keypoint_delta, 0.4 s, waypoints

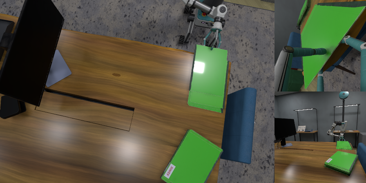R 565 1392 676, -20 29 -94, 6 96 29, 47, tips 0 11 188, 34 21 200, -34 21 200. Base. Camera 1418, 1 97 25, 100 -1 0

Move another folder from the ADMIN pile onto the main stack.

R500500500499489497501510503t500519491i500499500m501499500 B500500500
